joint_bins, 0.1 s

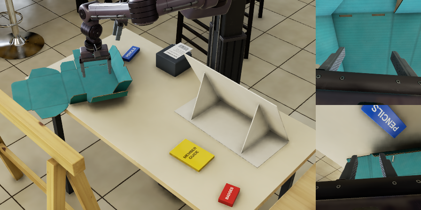R joints 90 59 -114 132 -61 -28 157, 366 -179 88, 25 9 -96, -1 100 9, 44. L joints 93 17 -113 81 -69 7 58, 512 73 83, -2 0 -100, 99 -11 -2, 96. Torso joints 740. Base. Camera 747 1657 1240, -23 -73 -65, -95 30 0

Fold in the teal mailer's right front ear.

128 128 128 129 128 128 128 103 121 125 126 121 132 125 129 223 128 128 128 128
